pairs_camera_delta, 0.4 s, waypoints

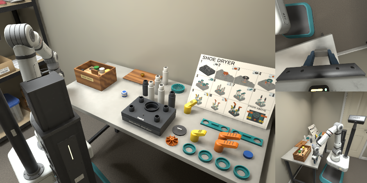R -514 -20 1354, 4 83 56, -67 -39 63, 44. Base. Camera 752, -4 -83 -55

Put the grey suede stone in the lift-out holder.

position x=+50 y=-98 z=-28 rotation rx=+0.0 ry=-3.2 rz=-2.1 grip=-11 | base forward=+0 left=+0 turn_left=+0.0
